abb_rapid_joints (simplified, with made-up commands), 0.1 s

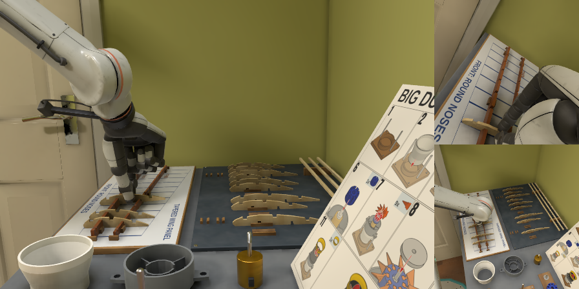R joints -6 3 129 42 55 -122, 470 189 32, 2 6 -100, 28 96 7, 0, tips 20 55 176, 23 76 178, 9 64 89, -15 61 79, -31 59 72. Torso joints 442. Base. Camera 535 -631 288, 15 97 -19, 99 -16 -3
MoveAbsJ [-5.7,2.7,128.7,41.7,54.7,-121.8], v10, fine, tool0;
g_MoveTo 0.0;
Set_thumb [20.3,55.2,176.3];
Set_index [23.3,75.6,178.0];
Set_middle [9.1,64.4,89.0];
Set_ring [-14.6,60.9,79.4];
Set_little [-31.1,59.2,72.0];
Set_torso [442.3];
Set_base [0.0,0.0,0.0];

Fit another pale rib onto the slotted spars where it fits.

MoveAbsJ [-5.7,3.3,128.8,42.5,54.1,-122.5], v40, fine, tool0;
Set_thumb [20.8,62.1,174.3];
Set_index [24.4,68.5,175.8];
Set_middle [9.1,63.9,89.0];
Set_ring [-14.6,60.7,79.4];
Set_little [-30.3,58.9,72.4];
Set_base [0.1,0.0,0.0];
